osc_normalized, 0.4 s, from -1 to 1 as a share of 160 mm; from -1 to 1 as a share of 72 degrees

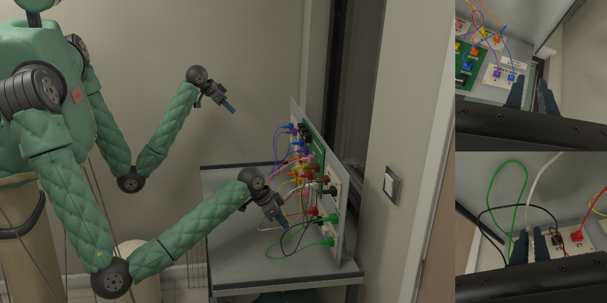R 799 -225 115, 55 0 -84, 0 100 0, 11. L 682 300 337, 65 14 -74, -21 98 0, 24. Base. Camera 501 -1434 983, 8 90 -44, 99 -10 -2

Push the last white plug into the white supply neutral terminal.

[0.462, 0.021, -0.142, -0.001, -0.022, 0.010, 0.99, 0.002, 0.006, -0.003, 0.000, 0.000, 0.000, 0.57, 0.000, 0.000, 0.000]
